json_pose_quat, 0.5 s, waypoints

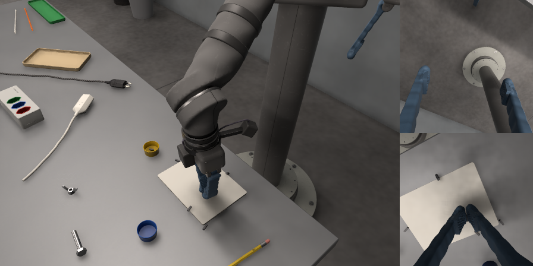R 638 -210 31, -5 9 -99, 84 55 1, 1. L 415 130 248, 0 0 -100, -39 -92 0, 124. Camera 1062 -161 596, -72 -11 -68, -16 99 0
{"right": {"position": [0.638, -0.210, 0.031], "rotation": [0.043, -0.475, -0.879, -0.026], "gripper": 0.001}, "left": {"position": [0.415, 0.130, 0.248], "rotation": [0.001, 0.980, -0.198, 0.000], "gripper": 0.124}}

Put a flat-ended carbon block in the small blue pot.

{"right": {"position": [0.705, -0.277, 0.057], "rotation": [-0.008, -0.473, -0.880, -0.047], "gripper": 0.000}}
